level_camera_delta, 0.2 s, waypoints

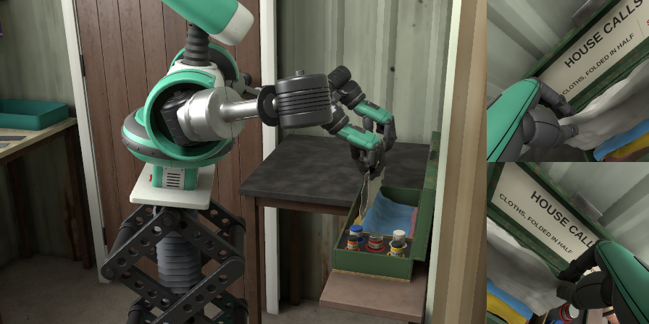R 286 519 1310, 12 99 -5, 96 -13 -26, 0, tips 15 38 126, 25 51 126, 7 53 125, -10 43 56, -22 42 51. L 352 518 1484, 12 99 -4, -90 13 41, 0, tips 15 -39 125, 24 -52 125, 8 -53 126, -10 -43 56, -22 -42 51. Base. Camera 1487, -1 34 94, 100 3 0

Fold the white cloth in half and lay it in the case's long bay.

R511506496498500496500t501521492i496490496m499492496r500500500l501499501 L510506496498500495501t502480492i498508497m498510495r500500500l501501501 B500500500
